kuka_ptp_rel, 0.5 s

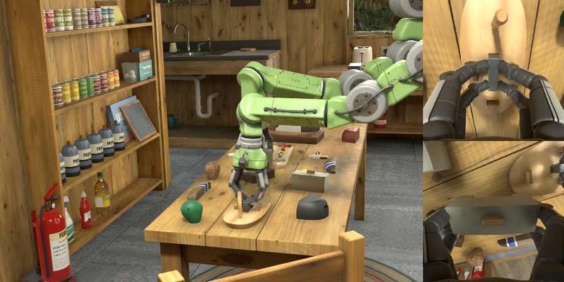R joints 0 4 46 54 132 131 79, 552 -197 912, 0 0 -100, 60 80 0, 102, tips 18 -59 147, 18 59 147, -18 59 147, -18 -59 147. L joints -25 34 8 49 144 105 -29, 588 -29 845, 7 2 -100, 93 -36 6, 9, tips 18 12 145, 18 -13 145, -18 -13 146, -18 12 146. Torso joints 785. Base. Camera 694 1471 1375, -1 -97 -23, -100 2 -4

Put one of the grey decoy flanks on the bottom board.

R: PTP_REL {A1 -0.03, A2 0.09, A3 -0.06, A4 -0.07, A5 0.00, A6 -0.03, A7 0.04}
R: GRIP(87.2)
L: PTP_REL {A1 -0.30, A2 -6.17, A3 1.56, A4 6.96, A5 1.11, A6 -3.87, A7 2.03}
L: GRIP(0.0)
